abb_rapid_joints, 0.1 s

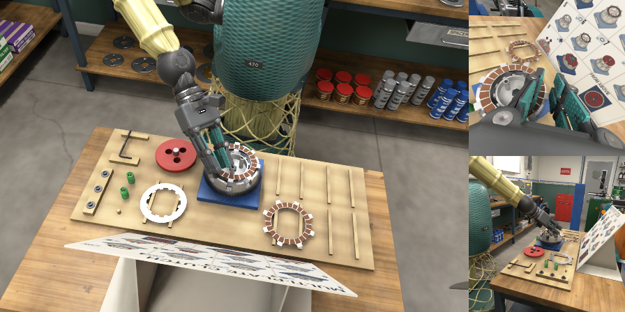R joints 147 29 36 126 -138 -11 -93, 701 7 129, 55 58 -59, 76 -64 8, 21. Torso joints 471. Camera 1171 104 752, -62 -8 -78, -23 97 8
MoveAbsJ [147.2,29.5,35.6,125.6,-138.4,-10.7,-93.4], vmax, fine, tool0;
g_MoveTo 21.0;
Set_torso [470.7];

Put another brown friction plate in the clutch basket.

MoveAbsJ [146.2,29.7,36.1,126.0,-139.4,-12.4,-93.8], vmax, fine, tool0;
g_MoveTo 12.4;
